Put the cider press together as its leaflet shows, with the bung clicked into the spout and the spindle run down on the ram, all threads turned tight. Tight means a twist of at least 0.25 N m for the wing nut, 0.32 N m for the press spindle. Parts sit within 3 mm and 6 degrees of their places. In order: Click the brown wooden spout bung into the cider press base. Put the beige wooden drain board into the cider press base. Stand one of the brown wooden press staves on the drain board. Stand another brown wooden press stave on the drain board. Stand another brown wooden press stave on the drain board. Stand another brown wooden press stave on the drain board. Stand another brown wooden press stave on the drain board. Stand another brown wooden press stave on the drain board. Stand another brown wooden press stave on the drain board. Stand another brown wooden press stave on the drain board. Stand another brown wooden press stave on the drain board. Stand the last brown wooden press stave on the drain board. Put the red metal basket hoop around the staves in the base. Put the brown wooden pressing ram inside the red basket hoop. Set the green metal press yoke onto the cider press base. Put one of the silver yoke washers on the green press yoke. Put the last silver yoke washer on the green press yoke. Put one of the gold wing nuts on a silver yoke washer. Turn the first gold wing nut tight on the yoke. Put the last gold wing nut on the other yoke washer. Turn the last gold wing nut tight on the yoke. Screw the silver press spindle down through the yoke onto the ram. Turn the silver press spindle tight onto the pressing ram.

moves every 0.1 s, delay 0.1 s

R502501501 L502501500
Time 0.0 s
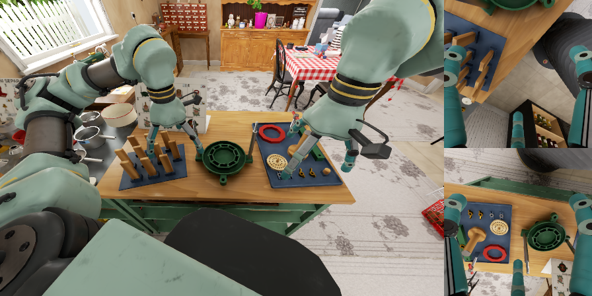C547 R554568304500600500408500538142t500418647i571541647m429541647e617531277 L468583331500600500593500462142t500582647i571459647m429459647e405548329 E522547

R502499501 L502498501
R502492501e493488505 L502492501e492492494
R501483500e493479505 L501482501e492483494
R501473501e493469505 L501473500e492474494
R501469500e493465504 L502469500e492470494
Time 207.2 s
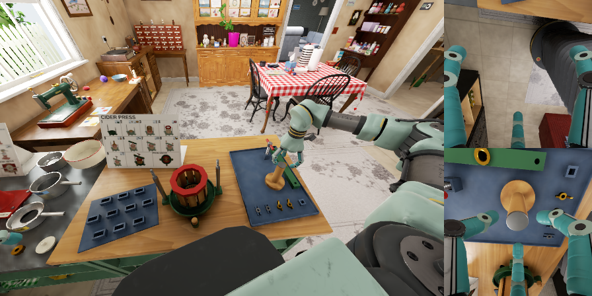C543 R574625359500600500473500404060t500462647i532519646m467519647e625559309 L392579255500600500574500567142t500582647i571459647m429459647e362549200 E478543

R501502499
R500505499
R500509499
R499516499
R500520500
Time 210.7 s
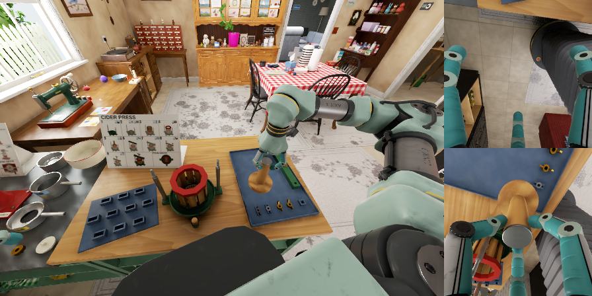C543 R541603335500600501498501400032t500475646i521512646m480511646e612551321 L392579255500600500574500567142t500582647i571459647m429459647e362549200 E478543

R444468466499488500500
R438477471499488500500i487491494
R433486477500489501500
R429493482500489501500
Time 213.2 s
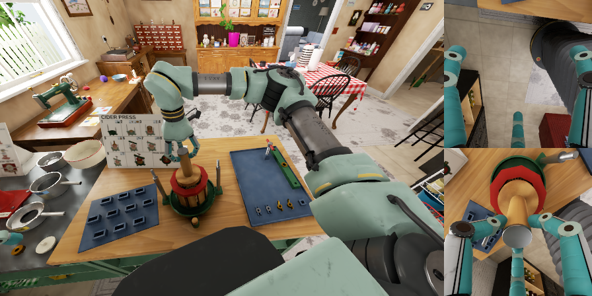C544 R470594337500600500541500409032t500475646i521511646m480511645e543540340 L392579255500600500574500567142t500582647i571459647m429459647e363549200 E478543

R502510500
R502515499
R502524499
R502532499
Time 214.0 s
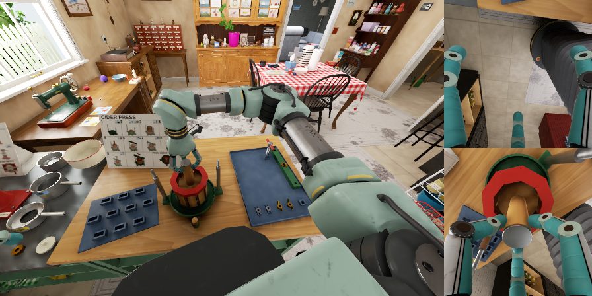C544 R470611338500600500541500409032t500475646i521511646m480511646e543550341 L392579255500600500574500567142t500582647i571459647m429459647e363549200 E478543

R501541499
R501532499500500500500
R502523499
R502516499
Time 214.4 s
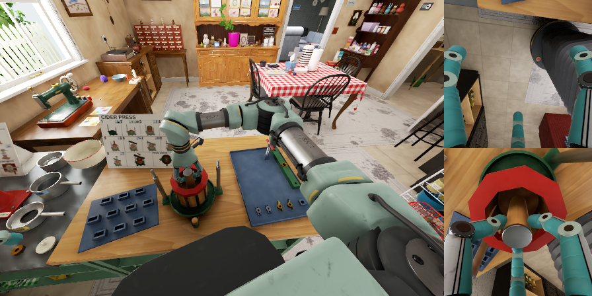C544 R470624338500600500541500409032t500475646i521511646m480511646e542560342 L392579255500600500574500567142t500582647i571459647m429459647e363549200 E478543

hold
hold
R502501499
hold
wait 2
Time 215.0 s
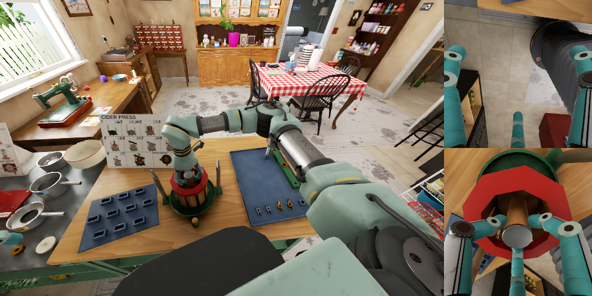C543 R470627338500600500541500409032t500475646i521511646m480511646e542562341 L392579255500600500574500567142t500582647i571459647m429459647e363549200 E478543

Rt500509497i491493496m509493496
Rt500503499i497497499m503497499
Rt500499500i501500500m499500500
Rt500498500i502501500m498501500
Rt500497500i502502500m497502500
Rt500496500i503502500m497502500
Rt500494500i506504500m493504500
Rm494504500
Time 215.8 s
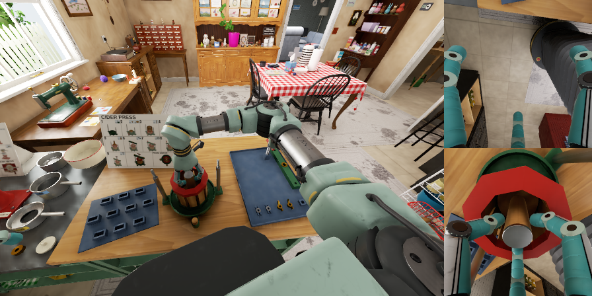C543 R470627338500600500541500409042t500470646i525514646m476513646e542562341 L392579255500600500574500567142t500582647i571459647m429459647e363549200 E478543

R501501499t500497500i504503500
hold
hold
R502496499
R502489499500501500500
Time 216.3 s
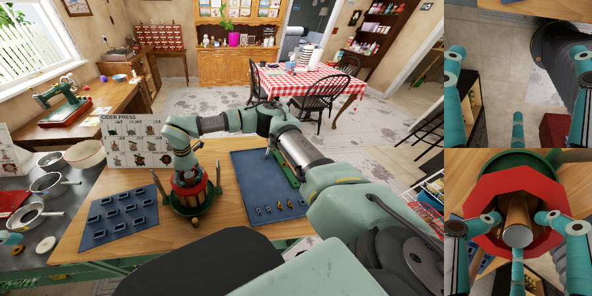C543 R470627338500600500541500409053t500466646i530517646m471517646e542562341 L392579255500600500574500567142t500582647i571459647m429459647e363549200 E478543

R502474500500504500500m499501500
R503460500500509500500
R506446501500516500500
R513441503500522500500
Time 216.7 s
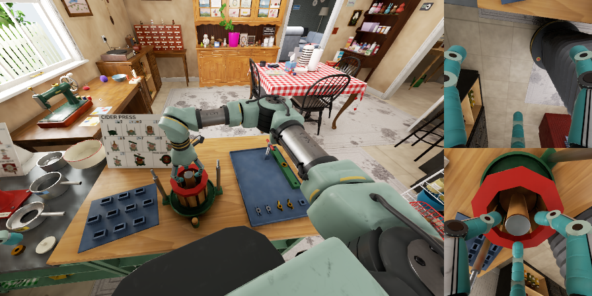C544 R470618338500600500536500407053t500466646i530517646m470517646e543558342 L392579255500600500574500567142t500582647i571459647m429459647e363549200 E478543

R528449509500526500500
R543462515500528500500
R560480521500529500500
R571491526500529500500
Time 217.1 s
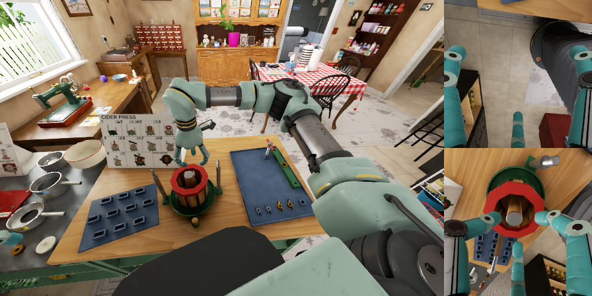C543 R477603340500600500512500401054t500466646i530517646m470517646e550548342 L392579255500600500574500567142t500582647i571459647m429459647e363549200 E478543

R578498528499530500500
R580500529500530500500
R581501529500530500500
R581502529500529500500
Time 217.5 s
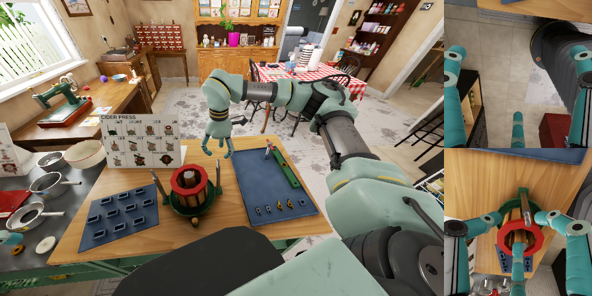C544 R504601350499600500473500404054t500466646i530517646m470517646e573548340 L392579255500600500574500567142t500582647i571459647m429459647e363549200 E478543

R581501529500529500500
R580501529500529500500
R580501529500530499500
R580501529500530499500
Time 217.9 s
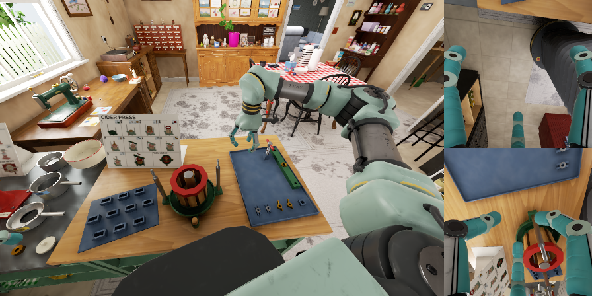C543 R530601360499600500443500418054t500466646i530517646m470517646e595549333 L392579255500600500574500567142t500582647i571459647m429459647e363549200 E478543

R580501529500529500500
R580501529500529500500
R581502529500529500500
R580502529500529499500
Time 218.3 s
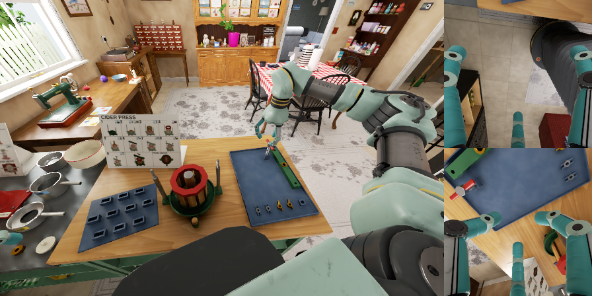C543 R556601370499600500419499442054t500466646i530517646m470517646e609550324 L392579255500600500574500567142t500582647i571459647m429459647e362549200 E478543

R578504528500529499500
R573509526500527500500
R561522522500523500500
R546538516501517500500
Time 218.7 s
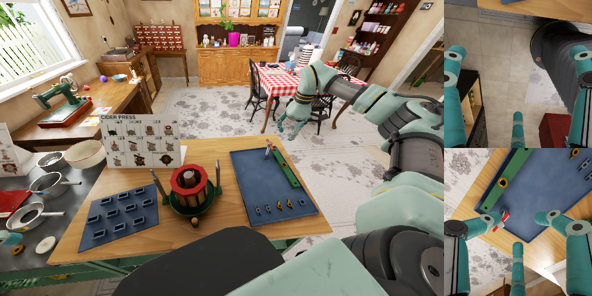C543 R579601378499600500405499468054t500466646i530517646m470517646e616551318 L392579255500600500574500567142t500582647i571459647m429459647e362549200 E478543

R528557510501510499500
R514571504
R505580501
R502583500
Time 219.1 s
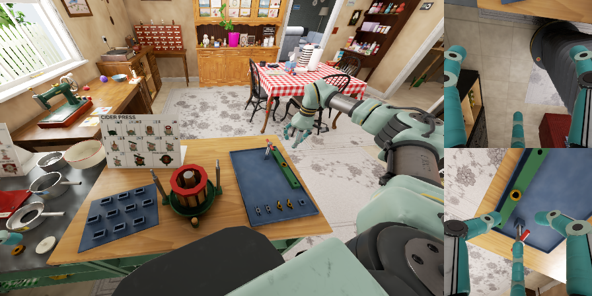C543 R591620383500600500402500482054t500466646i530517646m470517646e617558317 L392579255500600500574500567142t500582647i571459647m429459647e362549200 E478543

R501579500
R501570499
R501553499
R501536499
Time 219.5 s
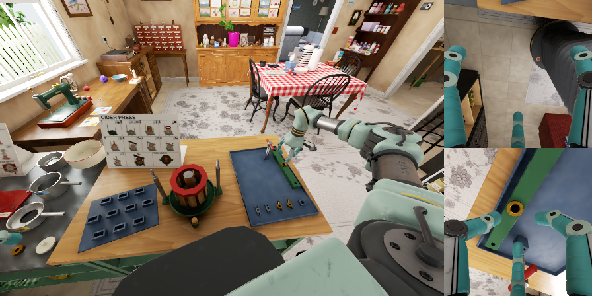C544 R591645383500600500402500482054t500466646i530517646m470517646e614568318 L392579255500600500574500567142t500582647i571459647m429459647e362549200 E478543

R501519500
R501509500
hold
hold
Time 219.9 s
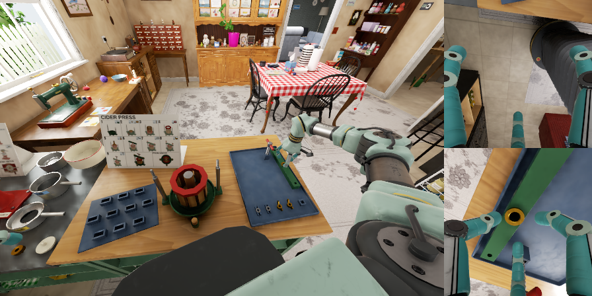C543 R591652383500600500402500483054t500466646i530517646m470517646e613573319 L392579255500600500574500567142t500582647i571459647m429459647e362549200 E478543

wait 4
R501502500
hold
hold
hold
R500505500t500495500i504503500m496502500
R499509500t500489500i509505500m491505500
R499515501t500491500
R499520501500501500500
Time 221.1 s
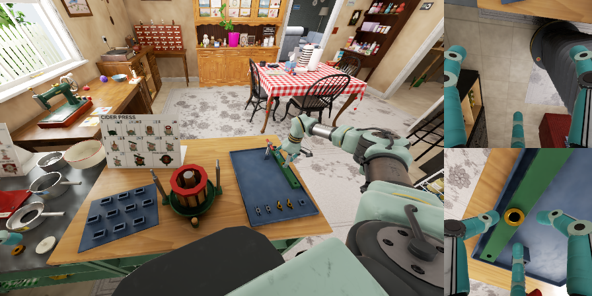C543 R590653383500600500402500482063t500460646i534520646m466519646e612573319 L392579255500600500574500567142t500582647i571459647m429459647e362549200 E478543

R499523501
R500522500
R501518500
R501514499
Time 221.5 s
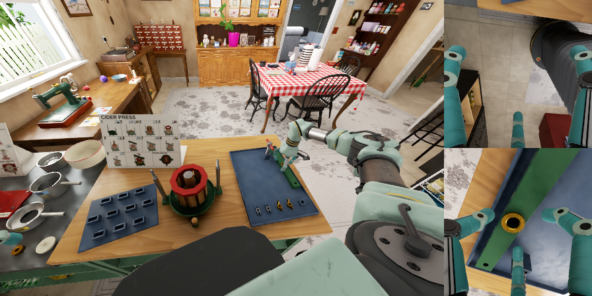C544 R590659384500600500401500483073t500456646i539522646m461522646e610577320 L392579255500600500574500567142t500582647i571459647m429459647e362549200 E478543

hold
hold
hold
hold
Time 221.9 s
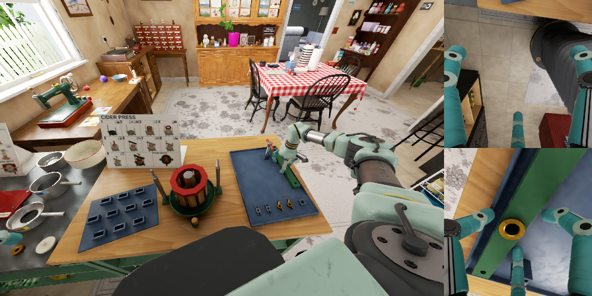C543 R590663384500600500401500483074t500455646i539522646m461522646e609578321 L392579255500600500574500567142t500582647i571459647m429459647e362549200 E478543

Rt500508500i493496500m507496500
Rt500512500i490494500m510494500
Rt500499500i490494500m510494500
Ri490494500m510495500
Ri501501500m510494500
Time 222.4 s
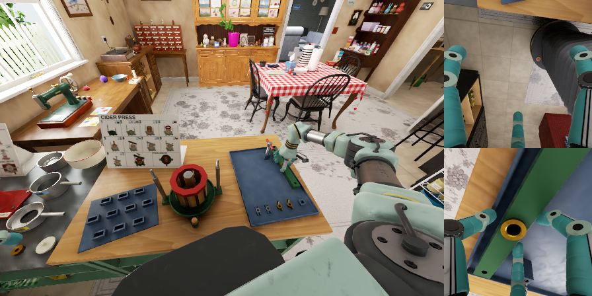C543 R590663384501600500401501483058t500457647i529517646m470517646e609578320 L391579255500600500574500567142t500582647i571459647m429459647e362549200 E478543

Rm510494500
R502502500t500506500i495497499m503498499
Rt500516497i481489493m512492493
Rt500527493i469482485m523485485
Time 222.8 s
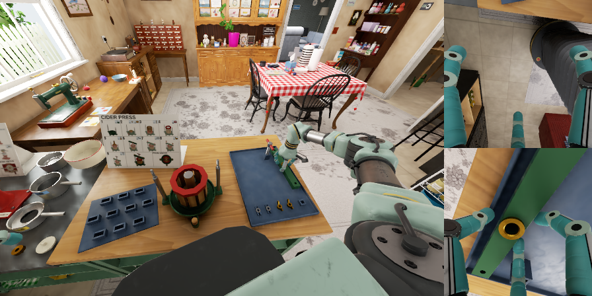C543 R590663384500600500401501483052t500456647i526515646m478515646e609578321 L392579255500600500574500567142t500582647i571459647m429459647e362549200 E478543

Rt500533488i468481479m529482479
Rt500529489i480487486m519487486
Rt500534487i486486490m514486490
R498498499
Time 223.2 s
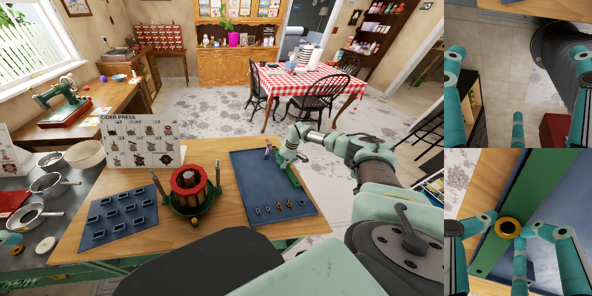C544 R590663384501600501401501483023t500461646i506508638m494508638e609578320 L391579255500600500574500567142t500582647i571459647m429459647e362549200 E478543

R498494499i487485490
R498482499t500533487i487485488m514485488
R498466499500500501500
R500447500t500532487i486482486m514483486
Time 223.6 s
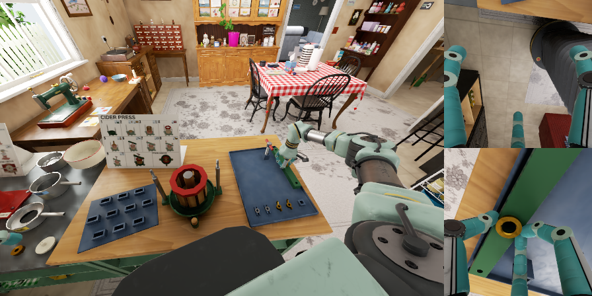C544 R589660383500600500401500483023t500463646i505509640m494509640e609578320 L391579255500600500574500567142t500582647i571459647m429459647e362549199 E478543

R501431500
R497426499500497500500
R488431497500491500500i487482486m513482486
R471447493500482500500
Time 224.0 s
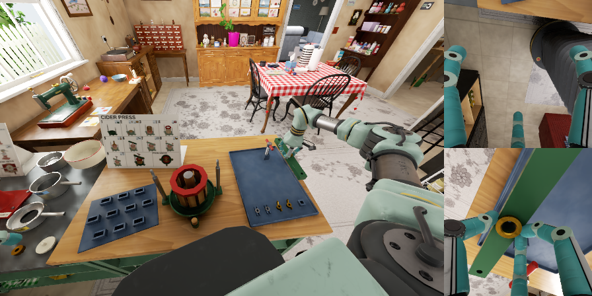C544 R589642383500600500401500483023t500463646i505509640m494509640e614568318 L391579255500600500574500567142t500582647i571459647m429459647e362549199 E478543

R454467490500471500500
R440485487500464500500i488482487m513482487
R435499487500460500500e474495522
R442505488500464500500
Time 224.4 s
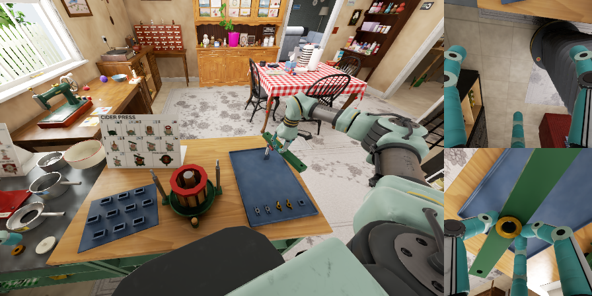C544 R576629381500600500410500457023t500463646i505509640m494508640e613563320 L391579255500600500574500567142t500582647i571459647m429459647e362549199 E478543

R456507490500472500500
R473505493500482500500i489481487m512482487
R487503495500491500500
R496500498
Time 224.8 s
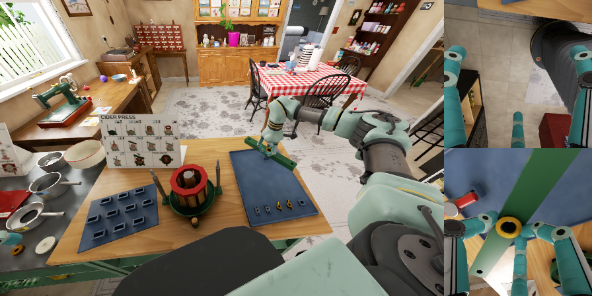C544 R560631378500600500430500428023t500463646i505509640m494508640e608563324 L391579255500600500574500567142t500582647i571459647m429459647e362549199 E478543

hold
Ri490481488m511481487
hold
B500501500
B499507498
Ri491480489m510481488 B496518494
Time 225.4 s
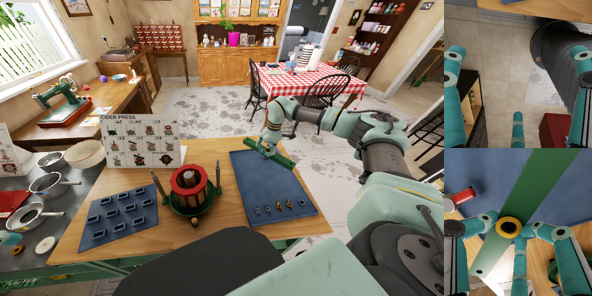C544 R558631377500600500433500426023t500462646i505508640m494508640e607563325 L392579255500600500574500567142t500582647i571459647m429459647e362549199 E478543

B492531489
B490544485
B487554482
B486561480
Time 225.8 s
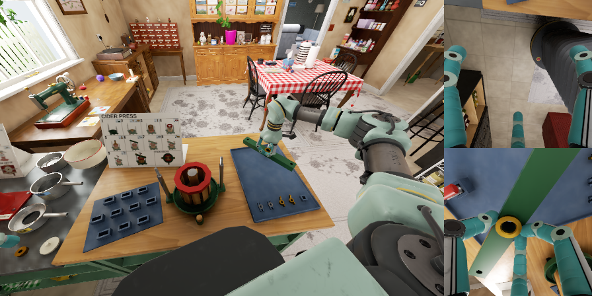C544 R558631376499600499433499426023t500462646i505508640m494508640e607562322 L391579253500600499574501567142t500582647i571459647m429459647e362549195 E478543

B485564478
Ri492480489m509480488 B485564478
B485560478
B487554480
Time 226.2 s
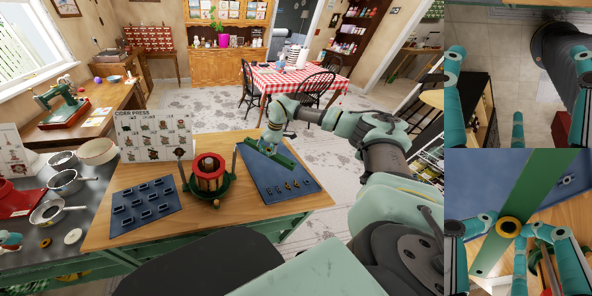C543 R561629379500600501433501426023t500462646i505508640m494508640e611563328 L393579256500600501574499567142t500582647i571459647m429459647e366548205 E478543

R505502504500500500500i493480490 B490545483
R503499500 B492535488
Rm508480489 B494522493
B497510497
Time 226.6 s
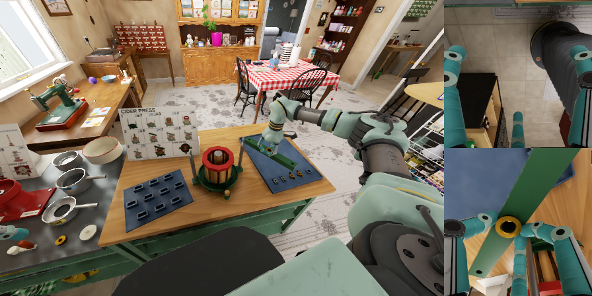C543 R562631379500600500432500426023t500462646i506508640m494508640e611563327 L395579257500600500574500567142t500582647i571459647m429459647e366547206 E478543

Ri494479490
hold
hold
hold
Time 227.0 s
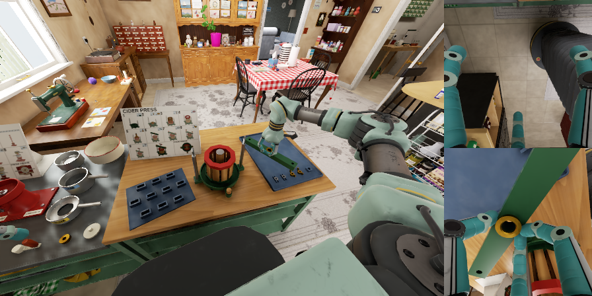C543 R562631380500600500432500426023t500462646i506508640m494508640e610563327 L395578257500600500574501567142t500582647i571459647m429459647e365547206 E478543

R497496497i495479490m507480490
hold
hold
Rm506479489
